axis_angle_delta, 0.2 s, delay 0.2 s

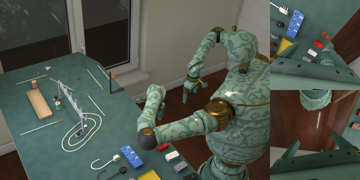R 339 -75 173, 0 0 -100, 0 100 0, 110. L 370 250 183, 0 0 -100, 0 -100 0, 110. Base. Camera -222 1231 1359, 45 -62 -64, -79 -61 3

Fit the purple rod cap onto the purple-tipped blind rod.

right position: 0.0 0.0 0.0
left position: 0.0 0.0 0.0; rotation: 0.61 -0.72 -0.34 0.1
base: 5.3 -3.8 3.6
